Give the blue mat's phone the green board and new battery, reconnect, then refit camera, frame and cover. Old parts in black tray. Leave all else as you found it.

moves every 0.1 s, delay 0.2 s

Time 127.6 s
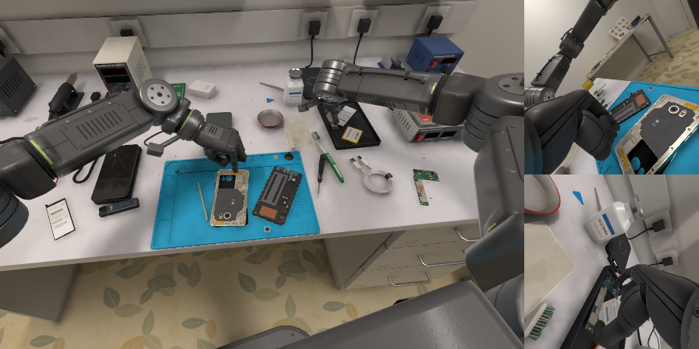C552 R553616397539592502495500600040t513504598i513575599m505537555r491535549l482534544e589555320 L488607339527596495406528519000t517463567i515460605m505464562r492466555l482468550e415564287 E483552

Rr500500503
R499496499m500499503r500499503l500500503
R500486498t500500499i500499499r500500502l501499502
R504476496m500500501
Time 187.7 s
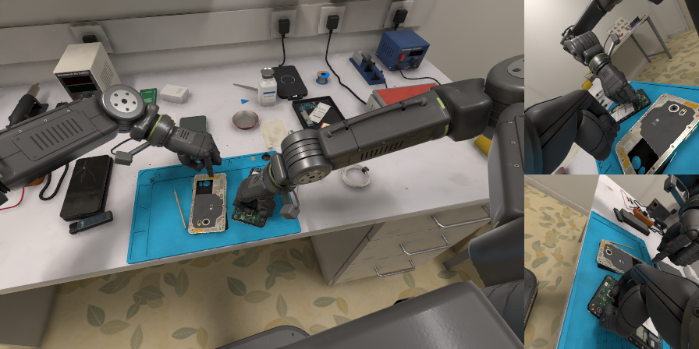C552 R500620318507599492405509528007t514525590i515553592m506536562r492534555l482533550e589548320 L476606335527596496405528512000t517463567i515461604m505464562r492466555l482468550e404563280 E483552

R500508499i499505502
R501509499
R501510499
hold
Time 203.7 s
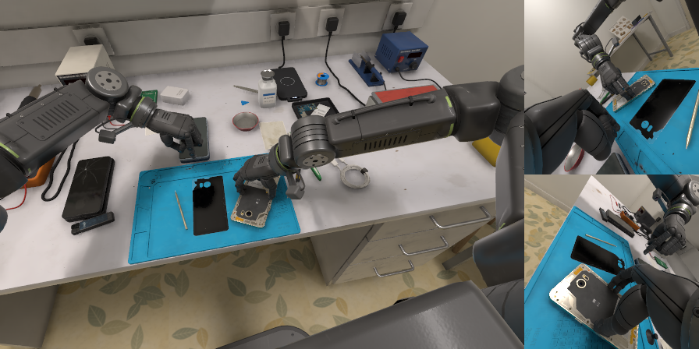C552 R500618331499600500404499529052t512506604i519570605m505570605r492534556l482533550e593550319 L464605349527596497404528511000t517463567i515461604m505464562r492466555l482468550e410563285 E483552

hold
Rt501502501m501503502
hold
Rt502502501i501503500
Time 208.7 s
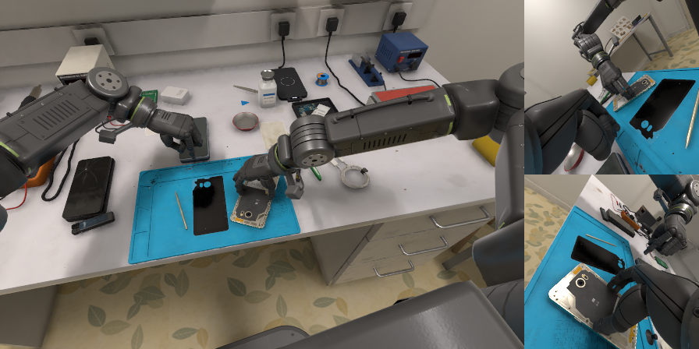C552 R500618331500600500404500529052t512506605i520572606m505571605r492534556l482533550e592549319 L464605349527596497404528511000t517463567i515461604m505464562r492466555l482468550e410563285 E483552

R504503500t500504500m500503502
R503503498i499500499
R502503496500500500500
R499502496m499501501
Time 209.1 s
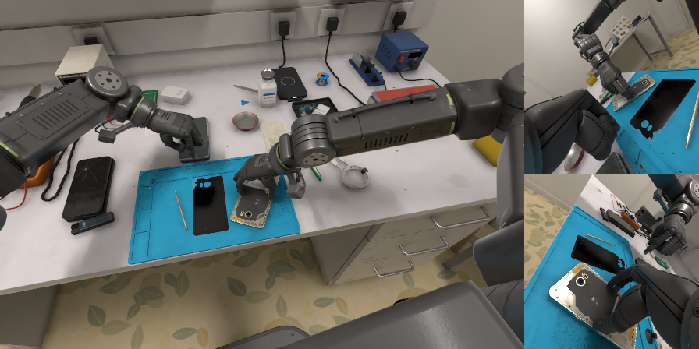C552 R500618331500600500404500528052t514508605i521572606m506573605r492534556l482533550e593549318 L464605348527596497404528511000t517463567i515461604m505464562r492466555l482468550e410563285 E483552

R497502497t499501499
R496502499m499500500
R497502502t500499499
R499500502t500497500
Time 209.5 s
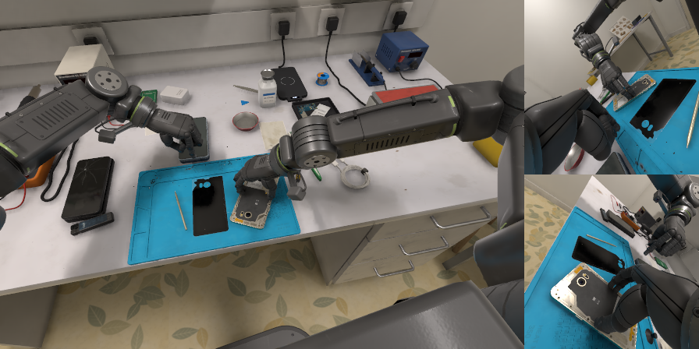C552 R500618330500600501404499528050t513510605i520572605m505573606r492534556l482533550e593549318 L464605348527596497404528511000t517463567i515461604m505464562r492466555l482468550e410563284 E483552

R501497500m500502501
R502495499
R502493498
R501493498m500500499
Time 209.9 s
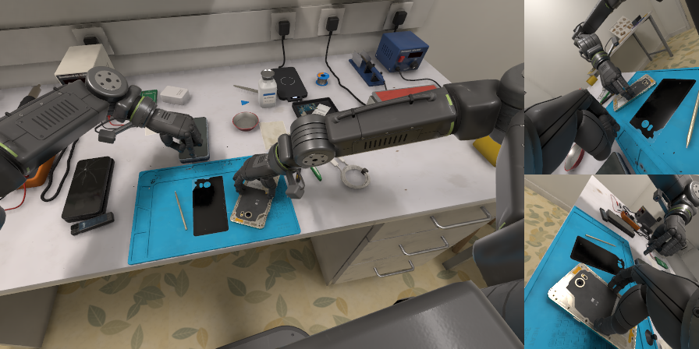C552 R500617331500600500404500528052t512508604i520572605m505572606r492534556l482533550e593549318 L464605348527596497404528511000t517463567i515461604m505464562r492466555l482468550e410562284 E483552

Rm500499499
hold
hold
hold
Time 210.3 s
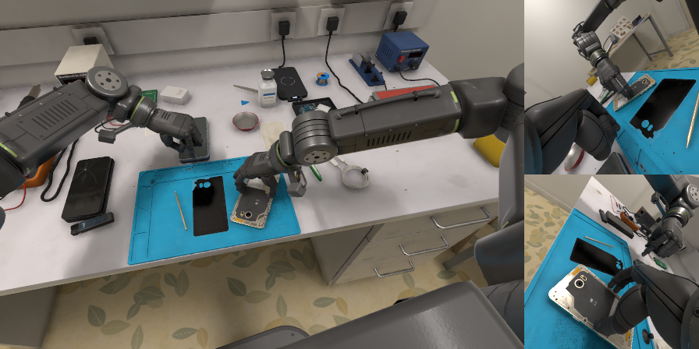C552 R500616331500600500404500528052t512507604i520572605m505572605r492534556l482533550e593548318 L464605348527596497404528511000t517463567i515461604m505464562r492466555l482468550e410562284 E483552

R500504499
R500507499
R500509499
R500509499
R500509499
R500510499m501500500
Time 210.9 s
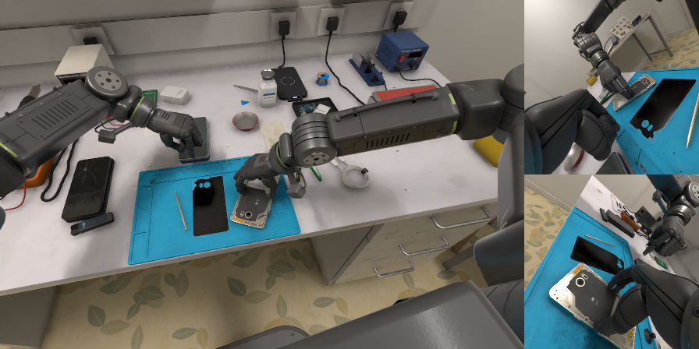C552 R500617331500600500404500528052t512507604i520572605m505572605r492534556l482533550e593549318 L464605348527596497404528511000t517463567i515461604m505464562r492466555l482468550e410562284 E483552

R500511499e496503503
R501512499m501500501
R501512499
Rt501502501i500500501
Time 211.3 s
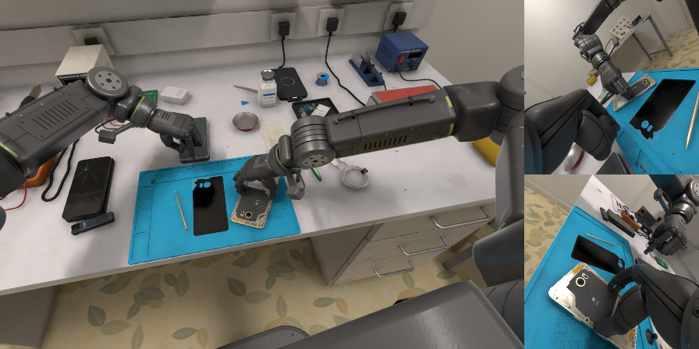C552 R500618331500600500404500528053t512506604i520572605m505571604r492534556l482533550e593550319 L464605348527596497404528511000t517463567i515461604m505464562r492466555l482468550e410563285 E483552

Rm501501502
Rt501503501
hold
Rm501502501
Rt501504500m501503501
Ri500501500
hold
R502510499t502505500i500501500m501503501
R502507499t502505501
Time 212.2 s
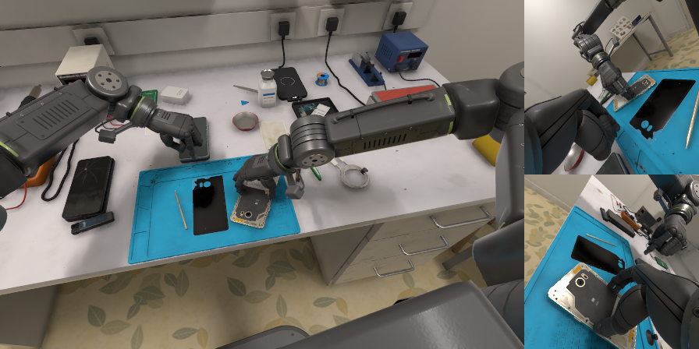C552 R500618331500600500404500528053t512506604i520571605m505571605r492534556l482533550e592549319 L464605349527596497404528511000t517463567i515461604m505464562r492466555l482468550e410563285 E483552

R503505499m501503501
R504504499
R503503500t501504501m500503502
R502503502
R499502502
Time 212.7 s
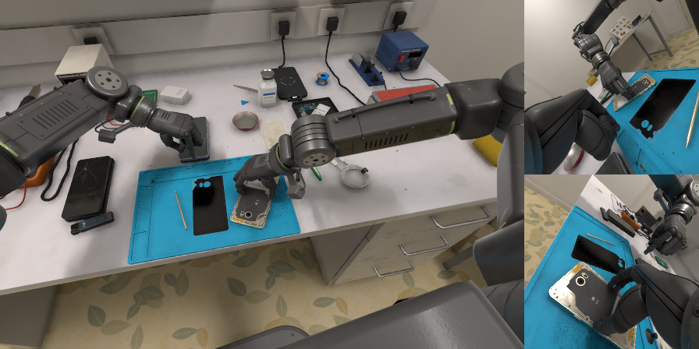C552 R500618331500600500404500528052t513508605i520572605m506572605r492534556l482533550e593549318 L464605348527596497404528511000t517463567i515461604m505464562r492466555l482468550e410563285 E483552

R496502502t500502500m499501501
R495502499
R496502496t499501499m499501500
R500501494t499498499
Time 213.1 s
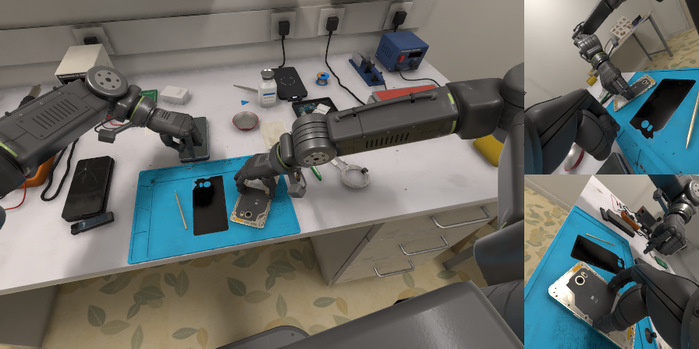C552 R500618332500600500404500528051t514509605i520572605m506573606r492534556l482533550e593549318 L464605348527596497404527511000t517463567i515461604m505464562r492466555l482468550e410562285 E483552

R502501494t499497499
R503498497i500499500
R502495500
R501493501
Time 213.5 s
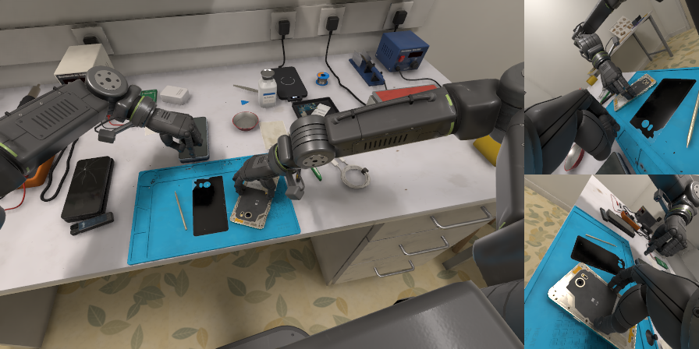C552 R500618330500600500404500528051t513509604i520572605m505572605r492534556l482533550e593549318 L464605348527596497404528511000t517463567i515461604m505464562r492466555l482468550e410562284 E483552

R500493501m500499500
R500495500m500498499
hold
hold
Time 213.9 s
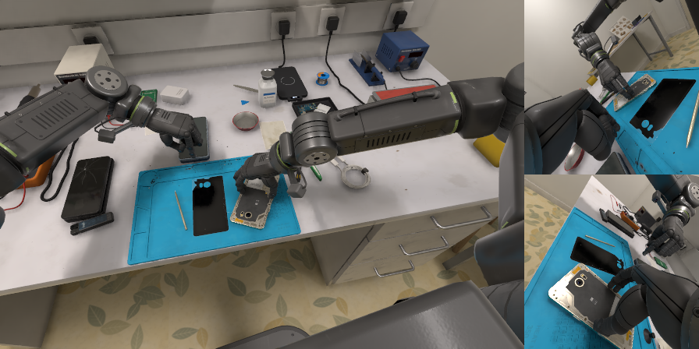C552 R500616331500600500404500528053t513507604i520571605m505574606r492534556l482533550e593548317 L464605348527596497404528511000t517463567i515461604m505464562r492466555l482468550e410562284 E483552

hold
Li500499500
Lt500500506i499492502
Lt499506524i498476504
Lt496526536i497461502
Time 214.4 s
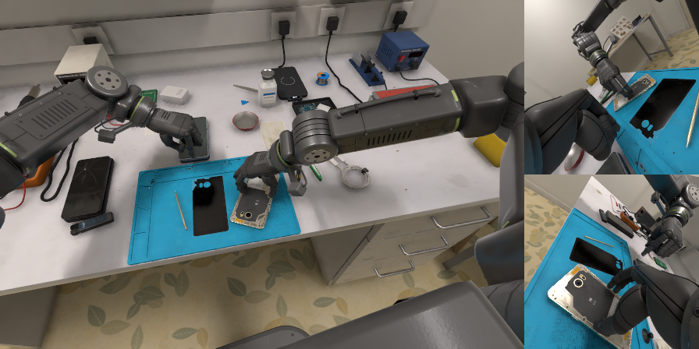C552 R500616331500600500404500528052t513507604i520571605m505572605r492534556l482533550e593548317 L464605348527596497404528511000t517463567i515461604m505464562r492466555l482468550e410562284 E483552

Lt496542530i499461499
Lt497542514i500468496
Lt499524502
Lt500511499
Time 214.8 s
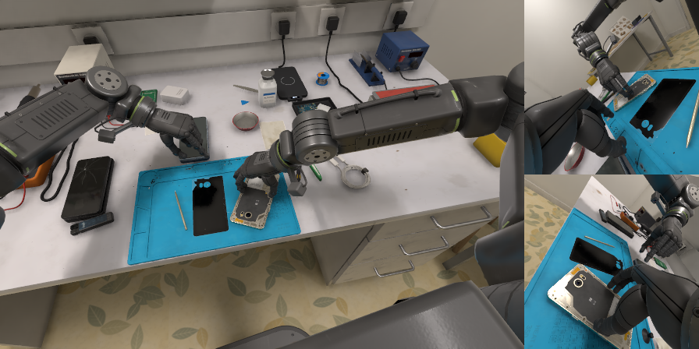C552 R500616331500600500404500528052t513507604i520571605m505572605r492534556l482533550e593548317 L464605348527596497404528511034t513492605i512426608m505464562r492466555l482468550e410562284 E483552

Lt500505499l501499500
hold
R499498499
R499494499
R499490499
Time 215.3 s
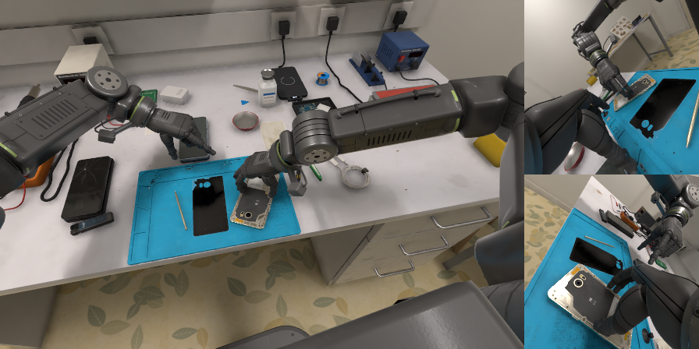C552 R500616331500600500404500528052t513507604i520571605m505572605r492534556l482533550e593548317 L464605348527596497404528511060t513510603i513411604m505464562r492466555l482467550e410562284 E483552

R500491498
hold
hold
R500499499
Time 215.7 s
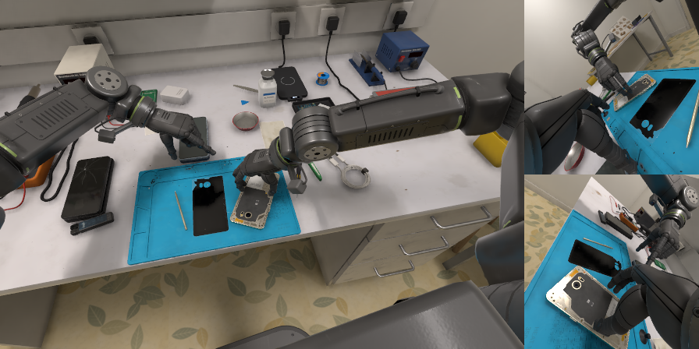C552 R500613331500600500404500528052t513507604i520571605m505572605r492534556l482533550e593547317 L464605348527596497404528511061t513511603i513411604m505464562r492466555l482467550e410562284 E483552

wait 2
Ri500501500m500499500
Rt500496501i498505501m499491498
Rt500490501i496510501m499472483
Rt501489501i494515499m500467467
Rt500488498i495510498m501476463
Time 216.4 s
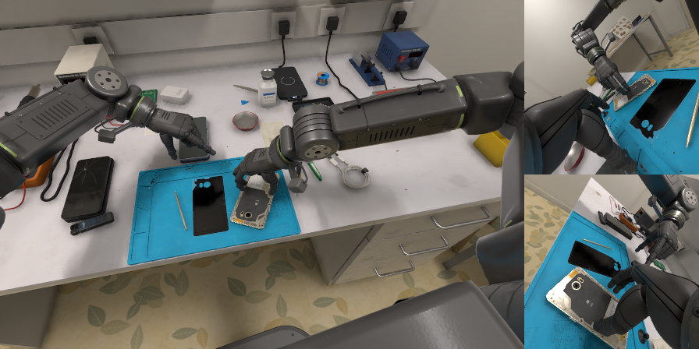C552 R500613331500600500404500528052t513506604i520573606m505570605r492534556l482533550e594546317 L464605348527596497404528511061t513511603i513411604m505464562r492466555l482467550e410562284 E483552

Rt500491498i496507498m501491474
Rm500499489
Rm500500496
Rm500500498
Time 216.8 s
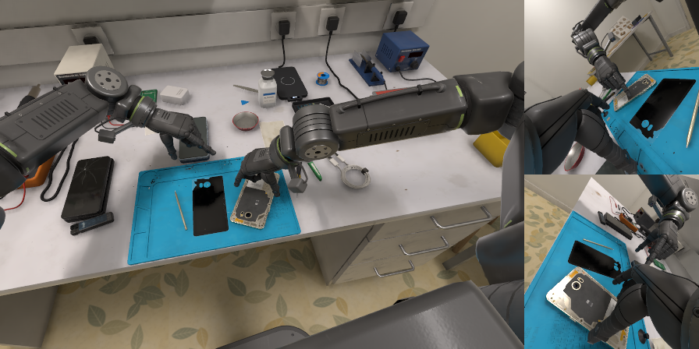C552 R500613331500600500404500528057t513493604i514587605m505537567r492534556l482533550e594546317 L464605348527596497404528511061t513511603i513411604m505464562r492466555l482467550e410562284 E483552

Rt500508500i500495501 L499500492502498502500
Rt500511497i500490497 L498501481505494505500
R493499501500497500500t500512494i500488492 L496502465510490509500
R480499503499493500500t500512488i500491489 L494504448514485513500
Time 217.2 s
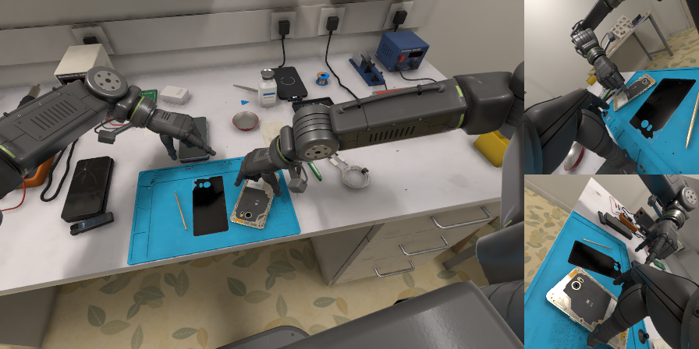C552 R500613331500600500404500528054t513494604i513584605m505537563r492534556l482533550e594546317 L464605347526596498404526510061t513511603i513411604m505464562r492466555l482467550e409562284 E483552

R463500507499487500500t500512489i500491488e462493520 L493504437517482515500
R448501511498481500500t501512492i501490493 L493505431518481515500e450472441
R436501514497477500500t501510496i501489496 L495504437516483513500
R430499516497475500500t501510499i501491499 L498503450512487509500
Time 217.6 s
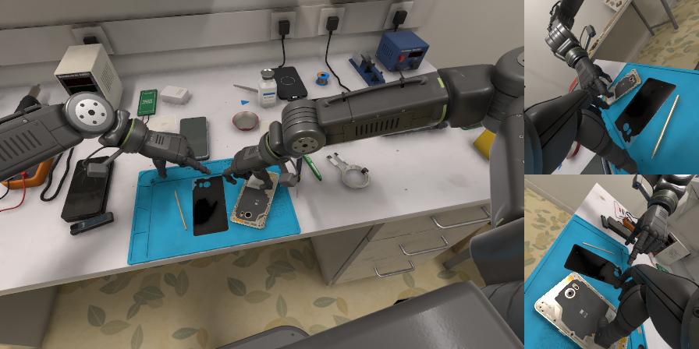C552 R494613332500600499402501520031t513510592i513570594m505537563r492534556l482533550e589545320 L461607333510598515401511497061t513511603i513411604m505464562r492466555l482467550e394558271 E483552

R431503514497475501500t501509500i501492500 L500503466508491506500
R439508512497478502500t499500500i500499500m500500499r500500499l500500499
R455514508498483502500t499495500i500499500m500499500
R474518504t500499500i500496500
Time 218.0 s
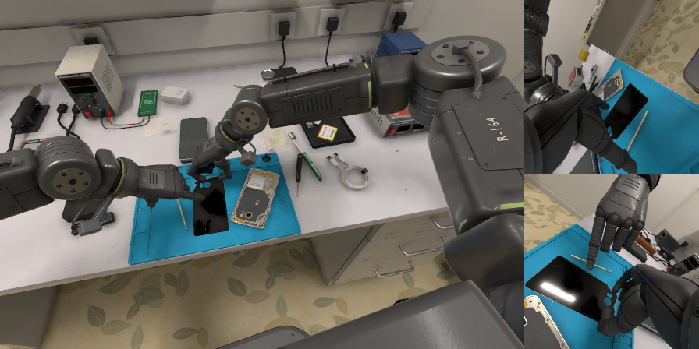C552 R473614337502600495400502493014t514521591i514558592m505537562r492534556l482533550e567548328 L460609319496596529401501483061t513511603i513411604m505464562r492466555l482467550e384552257 E483552

R488516501t501502500 L501499498
R497511499t501504500
R500505499t500504500m500501500
Rt500504500
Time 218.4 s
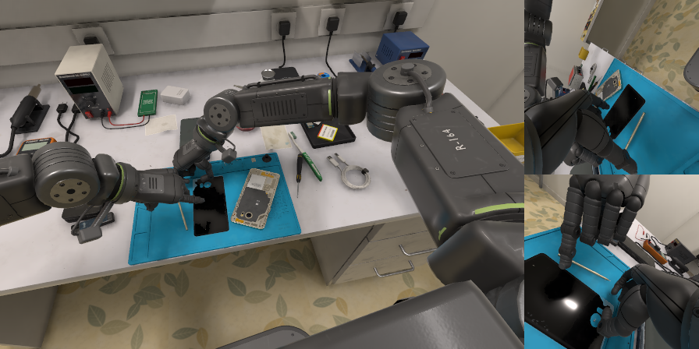C552 R464619339502600494402500482013t514520591i514555592m505536562r492534555l482533550e555556329 L460609317495595530402501482061t513511603i513411604m505464562r492466555l482467550e384551256 E483552

Rt500502500i500499500
Rt500501499i500496499m500500499
Rt500501500i500499500m500500501
Rt500501499i500498499m501500500
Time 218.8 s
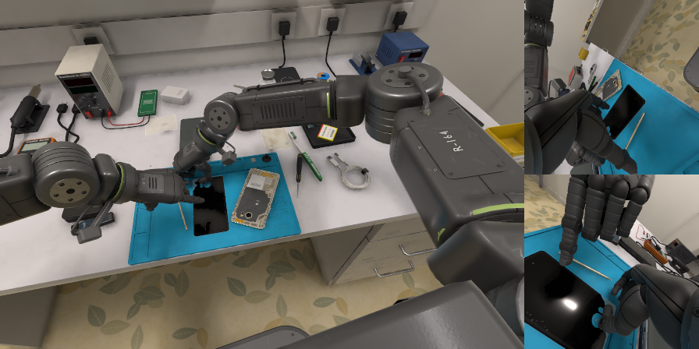C552 R464620339501600494402500482010t514523591i515554592m505537562r492534555l482533550e555557329 L460609317495595529402501482061t513511603i513411604m505464562r492466555l482467550e384551256 E483552

Rt501501500i500502500m500500501
L502500499
hold
hold
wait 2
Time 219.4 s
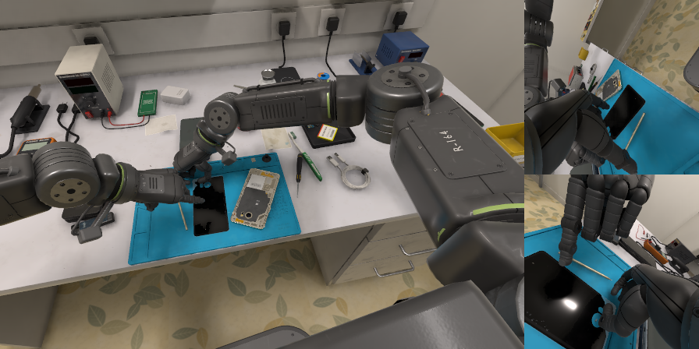C552 R464620339501600494402500482008t515525590i515554591m505536563r492534555l482533550e555557329 L460609317495595529402501482061t513511603i513411604m505464562r492466555l482467550e384551256 E483552

R501505499
R501509500500499500500
R500511500
R500508500
R500505499
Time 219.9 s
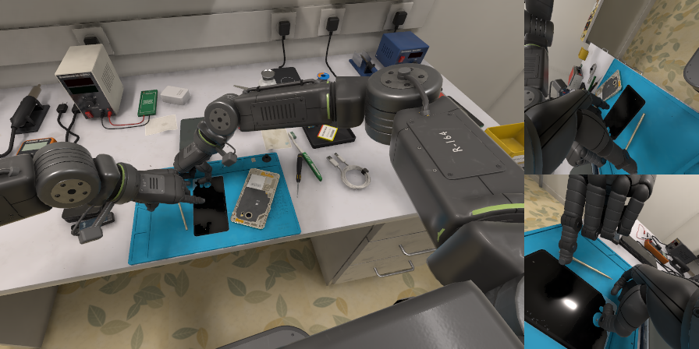C552 R464621339501600494402500482008t515525590i515555591m505536563r492534555l482533550e554558329 L460609317495595529402501482061t513511603i513411604m505464562r492466555l482467550e384551256 E483552

hold
hold
Rt500502500i500498500
Rt499504501i500496501
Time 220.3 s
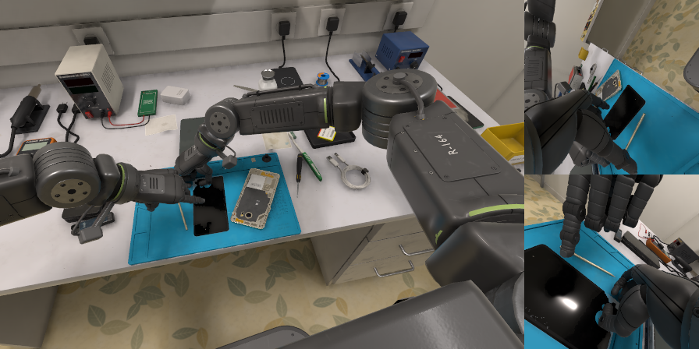C552 R463624339501600494402500481008t515525590i515554591m505536563r492534555l482533550e554559329 L460609317495595529402501482061t513511603i513411604m505464562r492466555l482467550e384552256 E483552

hold
Rt500503500i501496500
Rt500500499i500499499
Rt501503498i501496498m500500498r500500498l500501499
Rt500503498m500500497l501500498
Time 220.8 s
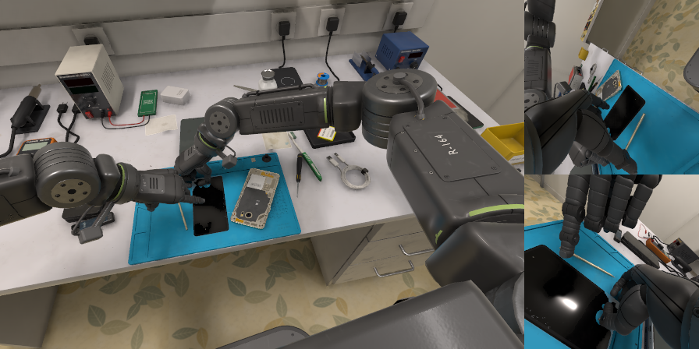C552 R463623339501600494402500481005t515527591i515553592m505536563r492534555l482533550e554559329 L460609318495595529402501482061t513511603i513411604m505464562r492466555l482467550e384552256 E483552

Rr500500497
Rm500500497l500500498
hold
Rm500500497r500500498l500500498
hold
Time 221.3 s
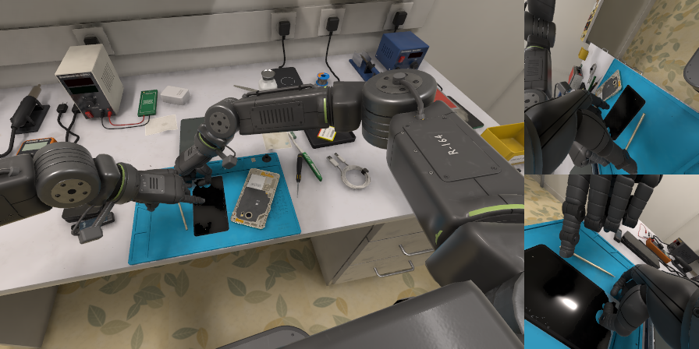C552 R463624339501600494402500481006t515526590i515553591m505537559r492534552l482533547e554559329 L460609317495595529402501482061t513511603i513411604m505464562r492466555l482467550e384552256 E483552

hold
R501499499m500500498r500501498l500501498
R501497499501500500500
R501494499502500500500
R501491498504500501500t500504498i500496498m500501499r499501499l500501499
R501485497506500501500
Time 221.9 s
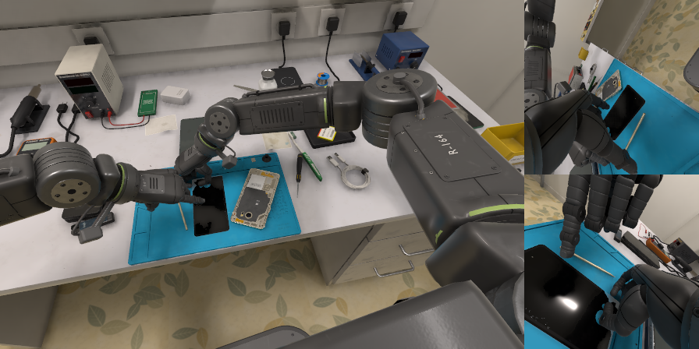C552 R463623339501600495402500481006t515526590i515552591m505537555r492534549l482534544e554559329 L460609317495595529402501482061t513511603i513411604m505464562r492466555l482467550e384551256 E483552

R501480496507500502500e506481501
R501476494509500502500
R502476493509500502500
R502478493509500502500
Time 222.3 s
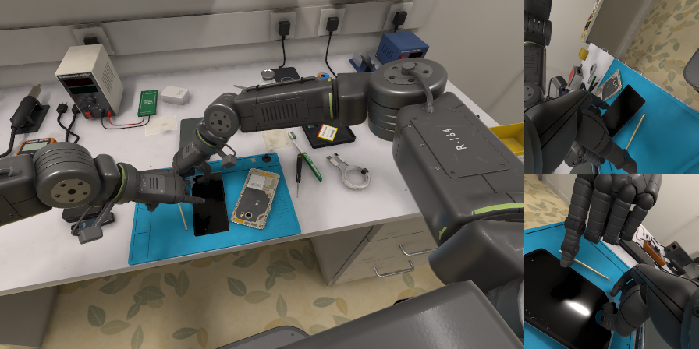C552 R463619338500600501402500481006t515526590i515552591m505538555r491535548l482535544e555556329 L460609317495595529402501482061t513511603i513411604m505464562r492466555l482467550e384552256 E483552

R502480493507500502500
R502486494505499501500
R501492496
hold
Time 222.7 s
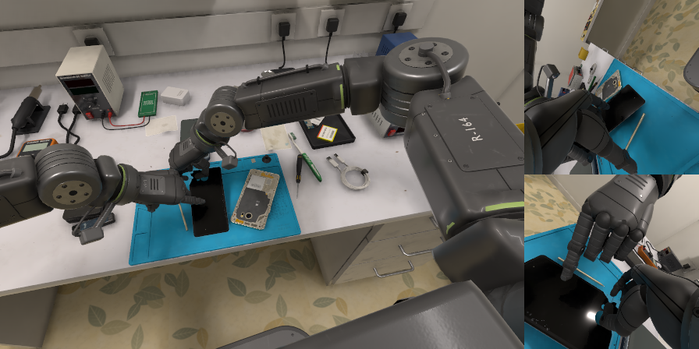C552 R464613337498599510402500481006t515526590i515552591m505538555r491535548l482535544e558549329 L460610317495595529402501482061t513511603i513411604m505464562r492466555l482467550e384552256 E483552

hold
hold
L511502502
L521504505500499500500
L531507507
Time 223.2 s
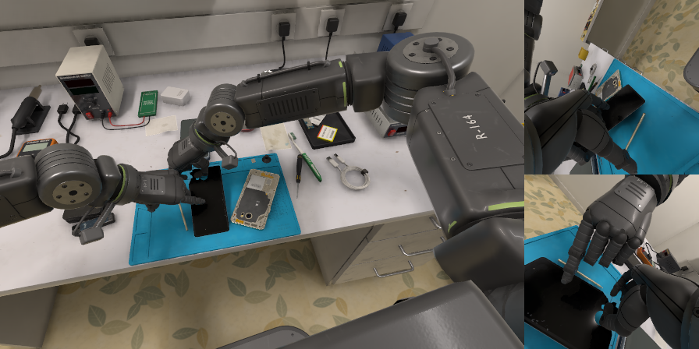C552 R464612336498599512402500480006t515526590i515552591m505538555r491535548l482535544e558547329 L460610317495595529402501482061t513511603i513411604m505464562r492466555l482467550e384552256 E483552

L534508509499499500500
L532510509
L527512508
L517513506500499500500
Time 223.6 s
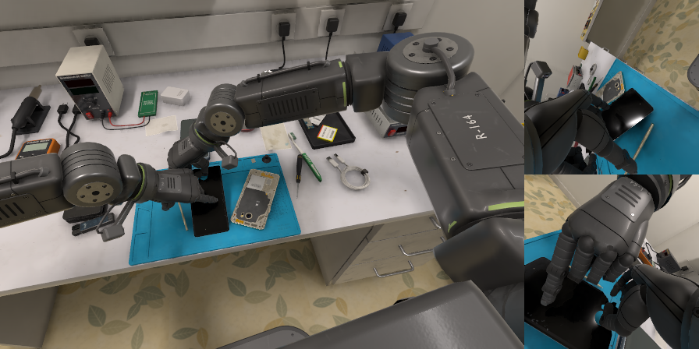C552 R464612336498599512402500480006t515526590i515552591m505538555r491535548l482535544e558547329 L468612320495596529402500481061t513511603i513411604m505464562r492466555l482467550e388553263 E483552

L509513504e508506510
Re498499500 L503510502
hold
hold
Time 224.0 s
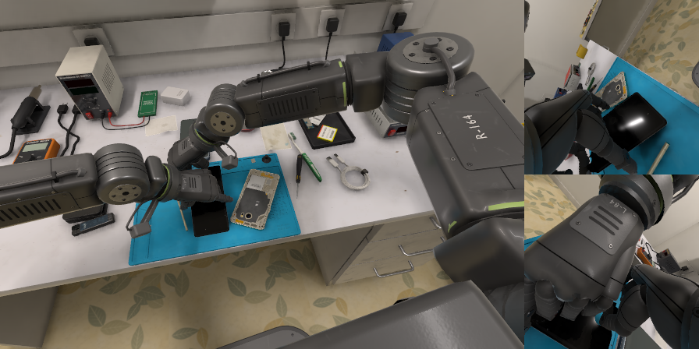C552 R464611336498599512402500480006t515526590i515552591m505538555r491535548l482535544e558547329 L474616322495596528402500480061t513511603i513411604m505464562r492466555l482467550e392556269 E483552

hold
hold
Lt500495501i500505501
Lt500489501i500511501
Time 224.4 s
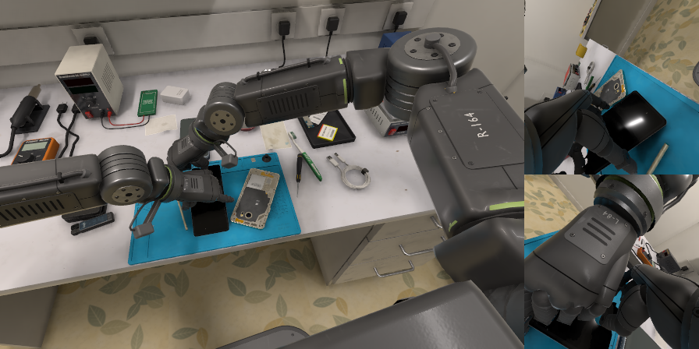C552 R464611336498599511402500480006t515526590i515552591m505538555r491535548l482535544e558546329 L474616323495596528402500480061t513511603i513411604m505464562r492466555l482467550e393555270 E483552

Lt500488501i500511501
Lt500489500
Lt500497501i500504501
Lt499495502i500509502m500500498r500500498l500500498
Lt499495501m500500497
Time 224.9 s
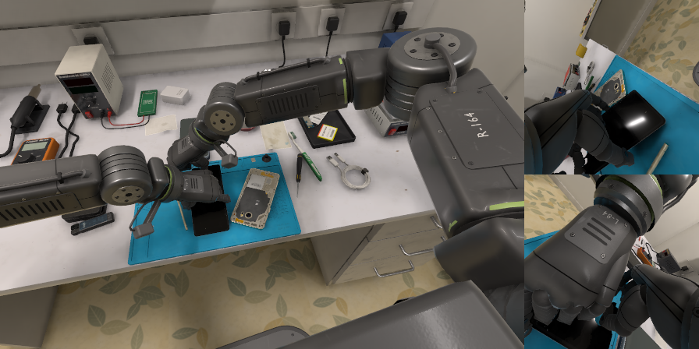C552 R464611336498599512402500480006t514526590i515552591m505538555r491535548l482535544e558546329 L474617323495596528402500480048t513502604i513419605m505464562r492466555l482467550e393555270 E483552

Lt499491501i500510501r500500497l500500498
Lt500490501m500500497l500500498
hold
Lm500500497r500500498l500500498
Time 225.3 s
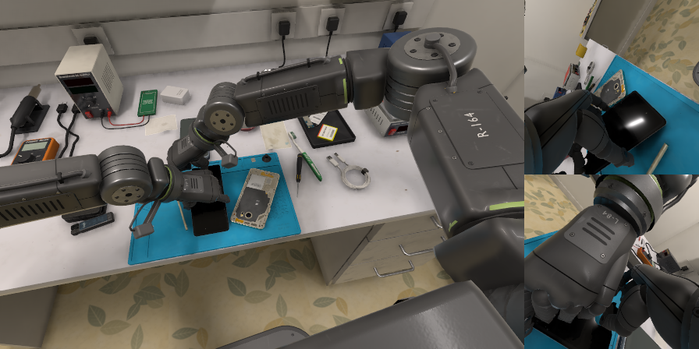C552 R464611336498599512402500480006t514526590i515552591m505538555r491535548l482535544e558546329 L474617322495596528402500480049t512503604i513421605m505464560r492466553l482467548e393555270 E483552

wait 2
Rt500502499i500498499 Lm500499498r499499498l500499498
Rt500499500i500499500
Ri500501500
Rt500498500i500502500
hold
Ri500502500m500499503r500500502l500499502
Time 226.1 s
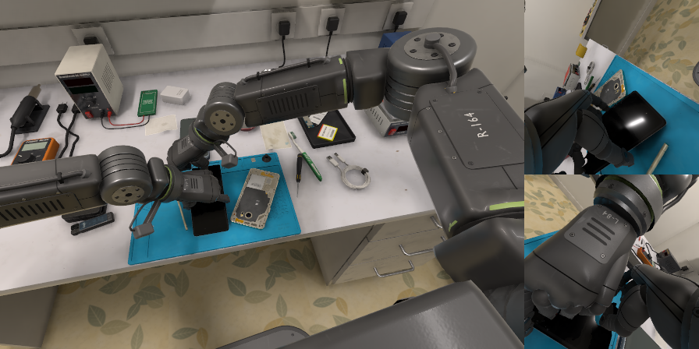C552 R464611336498599511402500480007t514526590i515552591m505538555r491535548l482535544e558546329 L474617323495596528402500480049t512503604i513421605m505463555r491466549l482466545e393555270 E483552

Rt500499500m500500505r500499504l501498503
Rm500499506r500499503
R501498499l500499504
R501495498m500500503r500500502l500500503
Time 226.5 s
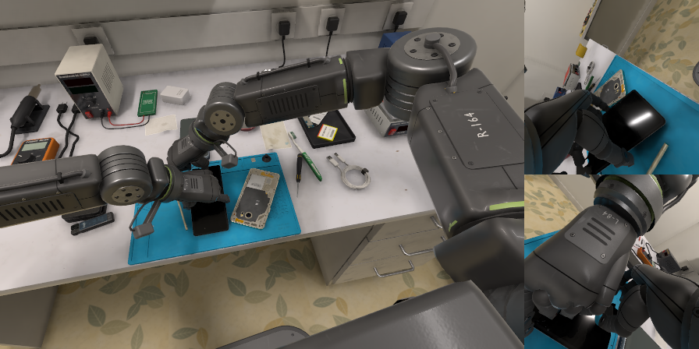C552 R464611336498599511402500480009t514524590i515555591m505537557r491535550l482534545e558546329 L474617323495596528402500480049t512503604i512421605m505463555r491466549l482466544e393555270 E483552

R502490498
R504484499
R513478502m500500501r500500502l500500501
R527473505
